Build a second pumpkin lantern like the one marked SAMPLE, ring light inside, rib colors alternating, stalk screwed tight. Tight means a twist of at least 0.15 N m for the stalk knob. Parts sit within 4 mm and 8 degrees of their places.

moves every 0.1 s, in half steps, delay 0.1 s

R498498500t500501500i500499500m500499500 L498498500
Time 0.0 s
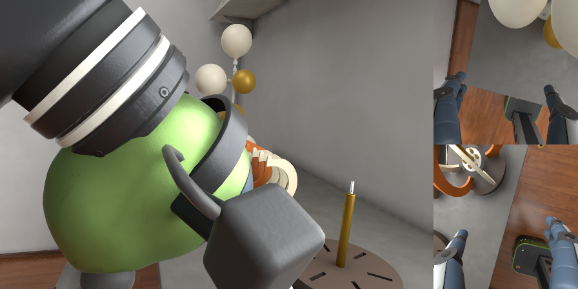C511 R501537280516599497419511443126t500425646i512574647m488574647e418471333 L455537544511599503546498411126t500575645i512426647m488426647e385468494

R497492505498492498500t500509500i500491500m500491500 L488498489
R497480510496480499500t500512500i500488500m500488500 L474498473
R497476525490460497500t500511500i500489500m500489500 L451500448
R497478539485438494500t500510499i500490499m500490499 L429500425
R499488555479416493500t500511500i500489500m500489500 L410500403
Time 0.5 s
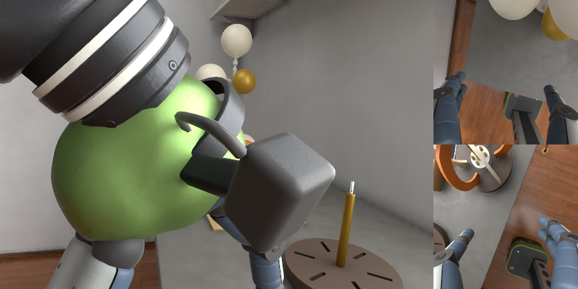C511 R501535282517598496427510432107t500437646i512561647m488561647e418471333 L451537539510599503546498411126t500575645i512426647m488426647e381471490

R501494564473402492500t500511500i500489500m500489500 L398500387
R504498572467394492500t500512500i500488500m500488500 L393500379
R507502578462390491500t500511500i500489500m500489500 L388500376
R507506582460390491500t500502500i500498500m500498500 L393498381
R507506584456392490500t500511499i500491499m500491499 L400498390
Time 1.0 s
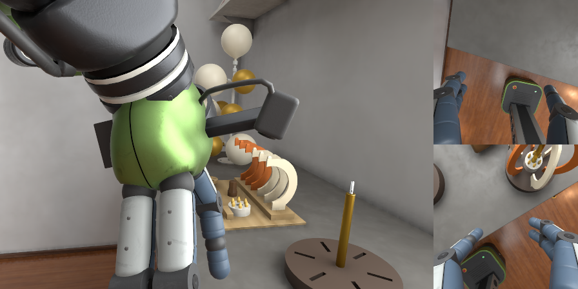C511 R502534297530595489497490401074t500454646i512545647m488545647e418473340 L428537513511599503546498411126t500575645i512426647m488426647e357478462

R507504584455392492500t500502500i500499500m500499500 L417498408
R505502582453392494500t500512499i500491500m500491500 L434500428
R503496578451394497500t500502500i500498500m500498500 L455500454
R498492575449394499500t500499500i500499500m500499500
R494486574448394503500i500502500m500502500
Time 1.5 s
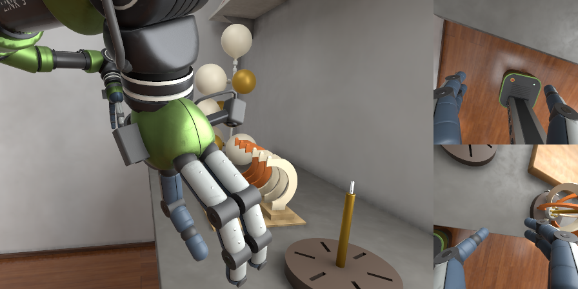C511 R504535311543589486557461428060t500462645i512539647m488539647e415475347 L416537500511599503546498411126t500575645i512426647m488426647e346476449

R492480572448394505500 L496500499
R488474572447396509500
R484468575447396511500
R481460579447398513500
R479452584448396515500
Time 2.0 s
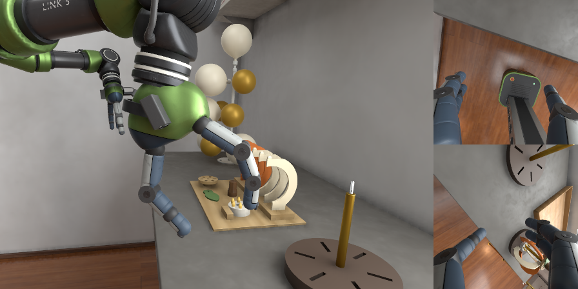C511 R502529328549586488587452511066t500458645i512541647m488541647e406477356 L415537499510599503546498411126t500575645i512426647m488426647e345476448

R478444588448396517500
R476436590448396519500
R472428593450396519500
R470422591454394516500
R471424585457398514500
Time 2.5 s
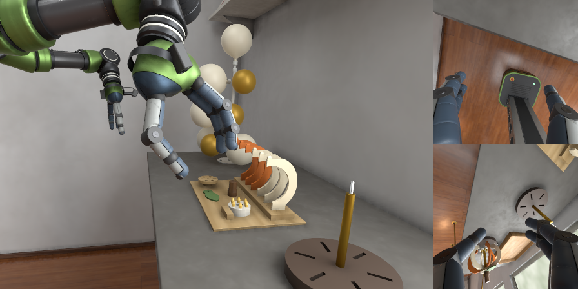C511 R498518345546588491561476575066t500458645i512541647m488541647e398478359 L415537499510599503546498411126t500575645i512426647m488426647e345476448

R470430577463404511500
R474450562471422506500
R482476545480442503500
R487494526488464502500
R494500513
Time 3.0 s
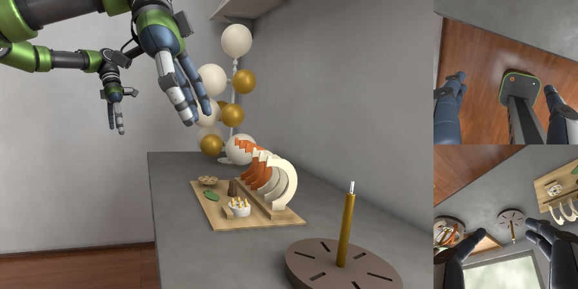C511 R493507359544590497510498599066t500458645i512541647m488541647e390478357 L415537499510599503546498411126t500575645i512426647m488426647e345476448

hold
hold
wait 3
L496498499
R496498499
hold
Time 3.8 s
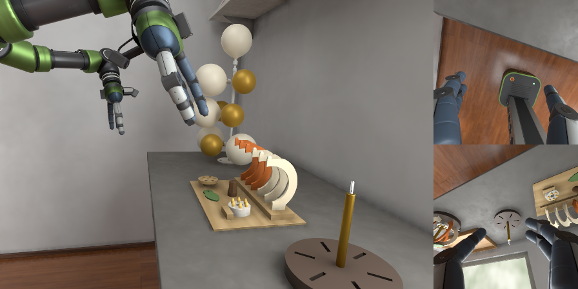C511 R492508360544590498505500600066t500458645i512541647m488541647e388478357 L415537499510599503546498411126t500575645i512426647m488426647e345476448

hold
hold
hold
B500500505
B501500518
B502500534
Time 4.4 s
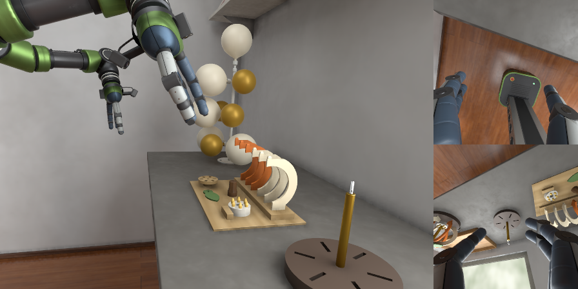C511 R493507363544590499503500600066t500458645i512541647m488541647e389478358 L413537500510599503548498412126t500575645i512426647m488426647e344476448

B503499549
B504499559
B504500565
B504500564
B504499559
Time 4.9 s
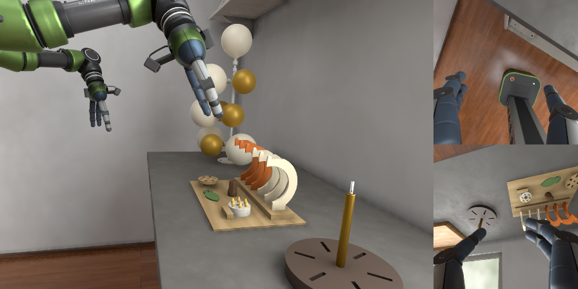C511 R501508391543590508483500599066t500458645i512541647m488541647e398478364 L395537510510599505564498423126t500575645i512426647m488426647e338476445

B503499549
B502500534
B501500517
hold
hold
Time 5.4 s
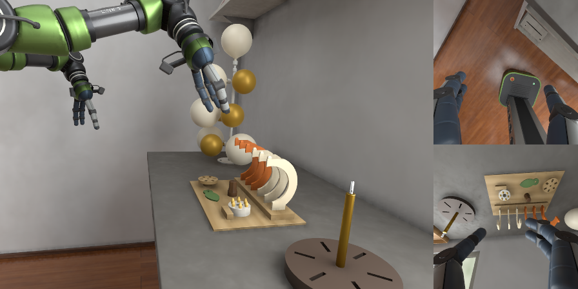C511 R502507410542590513470500595066t500458645i512541647m488541647e405478371 L382537514509599506574497433126t500575645i512426647m488426647e334476442

R500518498500498500500 B500500500
R504540499500496500500
R510568500500490500500
R520590502500482500500
R530612503500476500500
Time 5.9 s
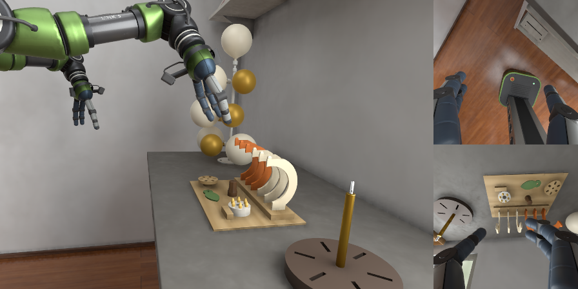C511 R503515410541590514467500594066t500458645i512541647m488541647e404478371 L382537514509599506574498433126t500575645i512426647m488426647e334476442

R536626504500470500500
R540634505500468500500
R539636507500466498500
R536626506500470498500
R530612504502474498500
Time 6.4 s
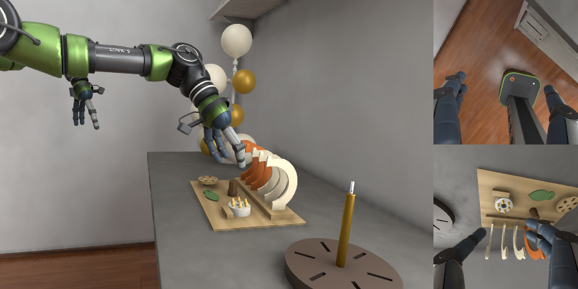C511 R511541412537590522448500586066t500458645i512541647m488541647e406478373 L382537514509599506574498433126t500575645i512426647m488426647e334476442

R521588505502482498500
R514566503
R508538502
R502518500
hold
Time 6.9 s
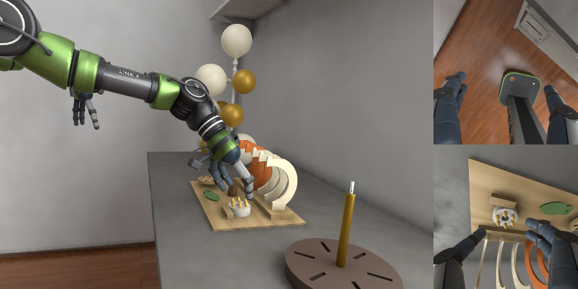C511 R515556413535590526440500580066t500458645i512541647m488541647e412478376 L382537514509599506574498433126t500575645i512426647m488426647e334476442

hold
hold
R503518503500498500500
R507538506
R508548508
R507546506
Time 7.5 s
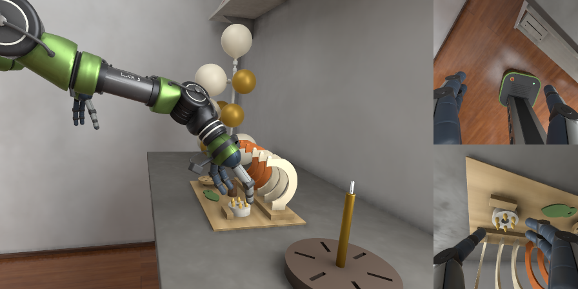C511 R516559413535590527439500580066t500458645i512541647m488541647e414478377 L382537514509599506574498433126t500575645i512426647m488426647e334476442

R505534505
R502522502
hold
hold
hold
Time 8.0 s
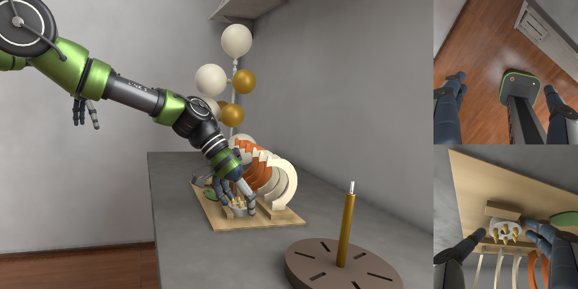C511 R517566414535590527439500579066t500458645i512541647m488541647e418478379 L382537514509599506574498433126t500575645i512426647m488426647e334476442

Rt500504500i500496500m500496500
Rt500505500i500495500m500495500
Rt500505500
Rt500505500i500495500m500495500
Rt500505500i500495500m500495500
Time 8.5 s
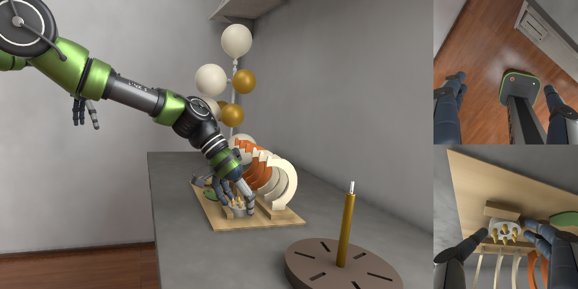C511 R517566414534590527439499579059t500462645i512540646m488537647e418478379 L382537514509599506574498433126t500575645i512426647m488426647e334476442

Rt500505500i500495500m500495500
Rt500505500i500500501m500495500
Rt500505500i500501500m500495500
Rt500501500i500499500m500499500
Rt500504499i500495500m500496499
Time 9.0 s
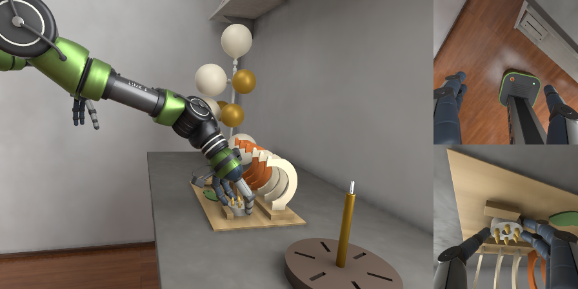C511 R517566414534590527439499579051t500468646i512539646m488532647e418478379 L382537514509599506574498433126t500575645i512426647m488426647e334476442

Rt500508498i500492499m500493498
Rt500511497i500490499m500491498
R498498498m500491498
R498486498t500512498m500488498
R498472500t500511498i500497500
R498460500
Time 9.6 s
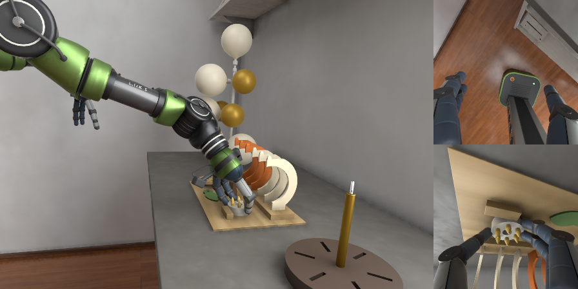C511 R517565414534590527439500579045t500470645i512532646m488532647e417478378 L382537514509599506574498433126t500575645i512426647m488426647e334476442

R498456500i500496500
R498466500
hold
hold
hold
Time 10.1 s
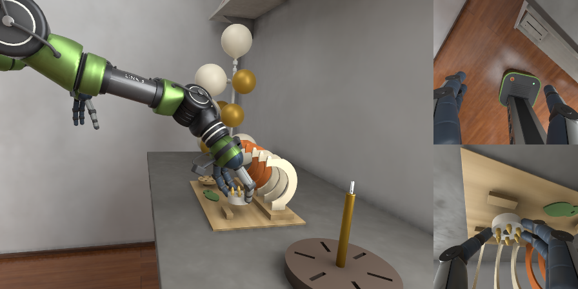C511 R517559414535590527439500579045t500470645i512533646m488532647e415478377 L382537514509599506574498433126t500575645i512426647m488426647e334476442

hold
hold
R500480490498502500500
R507460477498506500500
R517442450494514501500
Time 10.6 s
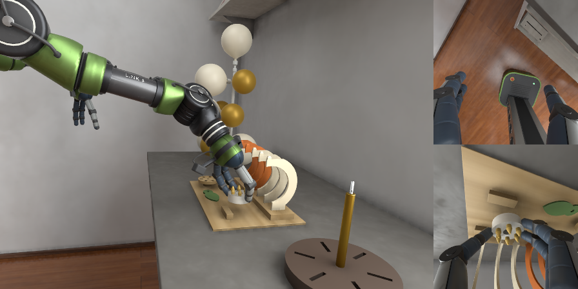C511 R517558414535590526439500580045t500471645i512533647m488532647e415478377 L382537514509599506574498433126t500575645i512426647m488426647e334476442

R529432422491522502500t500510498i500490498m500491498
R541426398489530504500
R552422386491536504500
R563418383493540503500
R573416383496542501500
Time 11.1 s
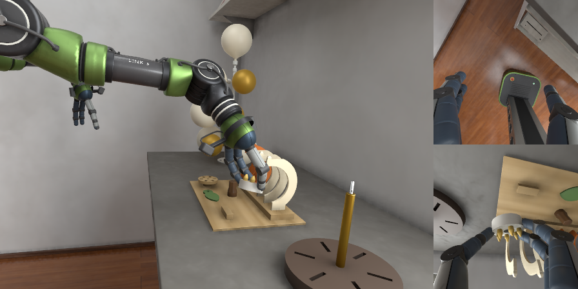C511 R524545399537592516452504588041t500472645i512534647m488528646e415478377 L382537514509599506574498433126t500575645i512426647m488426647e334476442

R582414387498542500500
R589414393501542496500
R591416393505542495500
R589420393508542493500
R579436392510540494500
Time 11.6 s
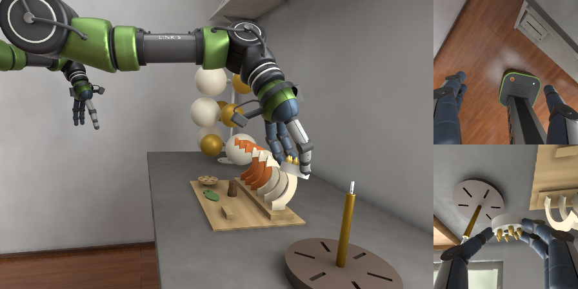C511 R541528376540591505479504598041t500472645i512534647m488528646e429476378 L382537514509599506574498433126t500575645i512426647m488426647e334476442

R565456398510538494500
R544488420509530496500
R526510446505520497500
R510516472
R503510488500504498500
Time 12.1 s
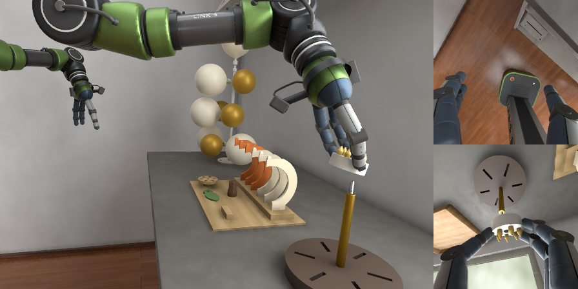C511 R554522357544590501504497600041t500472645i512534647m488528646e444472375 L382536514509599506574498433126t500575645i512426647m488426647e334476442

hold
hold
hold
hold
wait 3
R496498501502500490500
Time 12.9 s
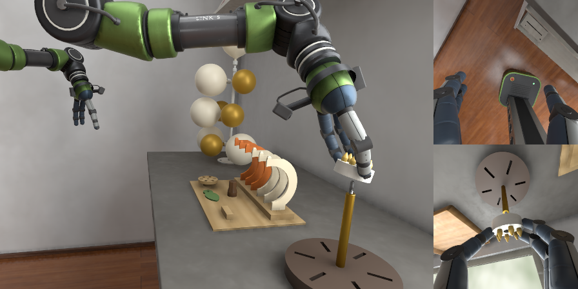C511 R555523356544590501505497600041t500472645i512534647m488528646e444472375 L382537514509599506574498433126t500575645i512426647m488426647e334476442

R494500501502500482500
R492502500504500474500
R490504498504500472500
R492506498504500470500
R492508498504500472500
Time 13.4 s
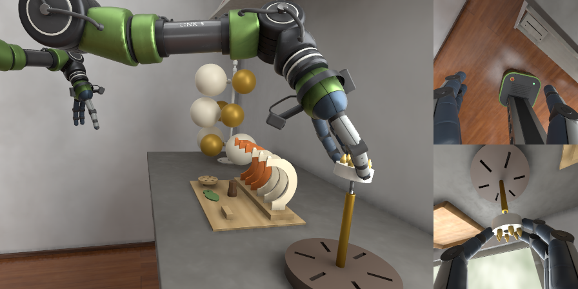C511 R554524356556583502504494600041t500472645i512534647m488528646e438474375 L382537514509599506574498433126t500575645i512426647m488426647e334476442

R494514501504500480500
R496522501
R498530500
R498538500
R498548500
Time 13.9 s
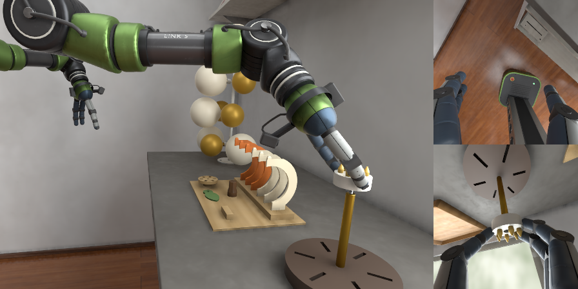C511 R554528356564576504504492600041t500472645i512534647m488528646e433475374 L382537514509599506574498433126t500575645i512426647m488426647e334476442

R498556500
R498568502
R496580499
R496588501
R496590499
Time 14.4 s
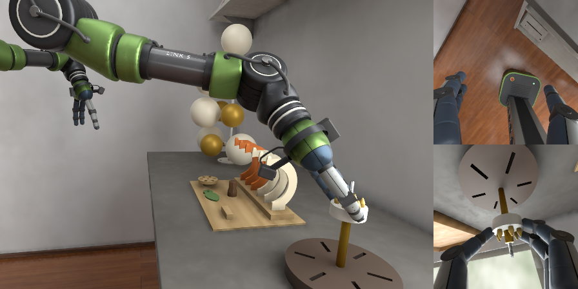C511 R554541356564576504504492600041t500472645i512534647m488528646e435475374 L382537514509599506574498433126t500575645i512426647m488426647e334476442

R498588500
R496582499
R496568499
R496550501t500507499i500492499m500494499
R498528502t500502500i500497500m500498500
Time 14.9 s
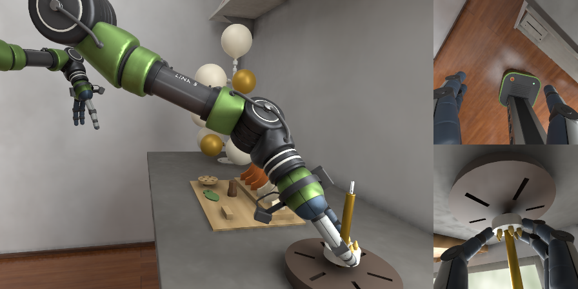C511 R554559356564576504504492600041t500472645i512534647m488528646e442472374 L382537514509599506574498433126t500575645i512426647m488426647e334476442

R496514501t500499500i500501500m500501500
Rt500498500i500502500m500503500
Rt500497500i500503500m500504500
R498498500t500496500i500504500m500505500
Rt500488500i500510500m500512500
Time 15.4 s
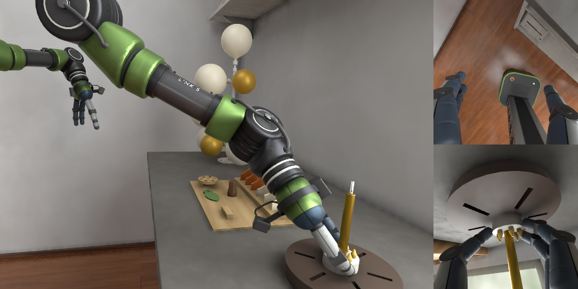C511 R554561356564576504504492600047t500469645i512536647m488531646e445471374 L382537514509599506574498433126t500575645i512426647m488426647e334476442

Ri500507500
R498498500t500491500i500503500
hold
hold
hold
R490480500
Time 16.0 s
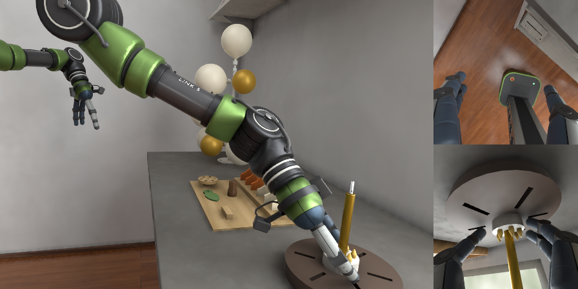C511 R554561356564576504504492600067t500458645i512542647m488542646e445471374 L382537514509599506574498433126t500575645i512426647m488426647e334476442

R480460500
R466434507498500502500
R455416519497498505500t500504500i500496500m500496500
R450410552497492514500t500512500i500488500m500488500
R451412583496488520500t500512500m500488500
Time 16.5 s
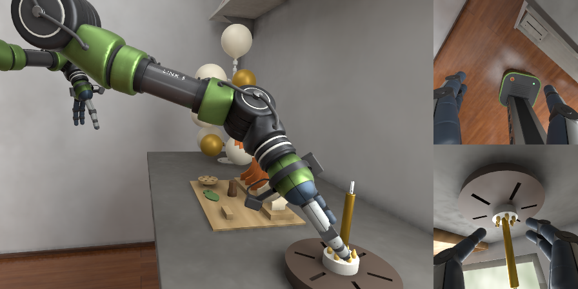C511 R549551358563578503503493600064t500459645i512541647m488540646e435475375 L382537514509599506574498433126t500575645i512426647m488426647e334476442

R463416611497482524500t500512500i500488500m500488500
R476420626499480524500t500512500i500487500m500488500
R489422633501478523500t500512500i500487500m500488500
R497424635504476517500t500502500i500498499m500499500
R499428637505474513500t500504499i500496499m500496499
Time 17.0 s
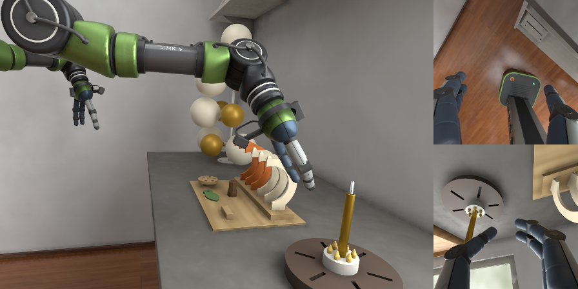C511 R543533383549587510491494599026t500478645i512521647m488522647e429476379 L382537514509599506574498433126t500575645i512426647m488426647e334476442

R497438636508472510500t500503500i500496500m500497500
R490458629507472506500t500503500i500497500m500497500
R483482613505474503500t500506499i500495499m500496499
R482506582503480503500t500502500i500498500m500497500
R486522552t500502500i500498500m500498500
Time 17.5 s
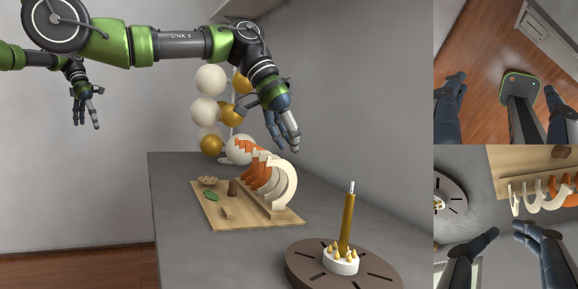C511 R541526408542588521474490596018t500483645i512518646m488519646e432475383 L382537514509599506574498433126t500575645i512426647m488426647e334476442

R491522525502494500500t500505498i500495499m500496499
R495514511t500501500i500499500m500500501
Rt500499501m500499501
R498500500i500502501
hold
